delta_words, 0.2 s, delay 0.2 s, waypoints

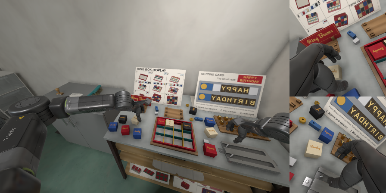R 441 450 291, 0 100 0, 30 0 96, 56, tips 15 12 124, 24 82 126, 6 83 125, -10 40 67, -21 39 60. L -32 439 419, 18 98 -3, -14 0 -99, 56, tips 15 -11 125, 24 -82 125, 7 -82 125, -10 -40 66, -22 -39 60. Base. Head 15 31. Camera 543, -1 58 82, 100 2 0

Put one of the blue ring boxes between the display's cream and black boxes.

R right 0 open 1t500500500i500500500m500500499r500500500l500500500 L left 102 down 3 near 11 tipaway 1 ccw 6 tipleft 7 open 1t500500499i500500500m500500500r500500500l500500500 B500500500 E497500
